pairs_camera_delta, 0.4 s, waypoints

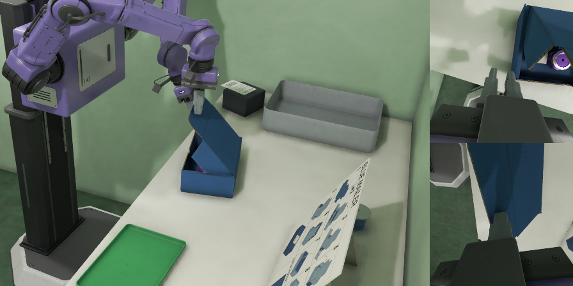R -46 -97 1504, -6 86 51, 99 12 -7, 0. L -53 -90 1710, 36 83 43, -18 51 -84, 16. Base. Camera 1670, 7 -86 -51

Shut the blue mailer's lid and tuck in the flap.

R: position x=+1 y=+0 z=+1 rotation rx=+0.0 ry=-0.1 rz=+0.1 | L: position x=+88 y=-9 z=+26 rotation rx=+6.9 ry=+18.0 rz=+26.1 | base forward=+0 left=+0 turn_left=+0.0
